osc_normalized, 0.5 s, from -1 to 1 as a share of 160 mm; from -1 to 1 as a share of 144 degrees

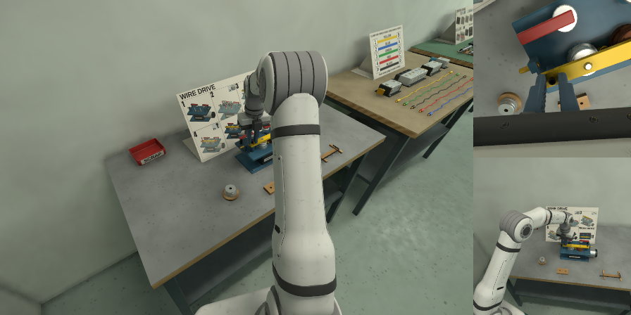R 656 -98 140, 0 0 -100, 5 -100 0, 16. Base. Camera 4 130 696, 71 -18 -69, -24 -97 0

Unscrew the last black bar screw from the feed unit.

[-0.004, 0.001, 0.005, 0.000, 0.000, 0.133, 1.00, 0.000, 0.000, 0.000]
